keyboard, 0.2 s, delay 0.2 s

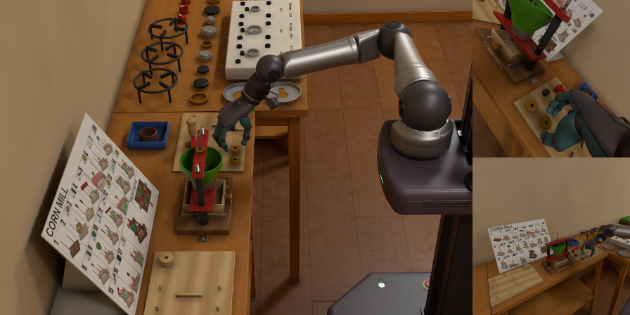R -66 1241 1597, 0 100 0, -95 0 -30, 37, tips 15 21 124, 24 73 126, 6 72 125, -9 40 65, -21 38 59. Base. Camera 1279, -3 63 78, 100 5 0

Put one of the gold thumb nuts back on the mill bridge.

> x15 thumb 0 3 0 index 0 -4 0 middle 0 -3 0
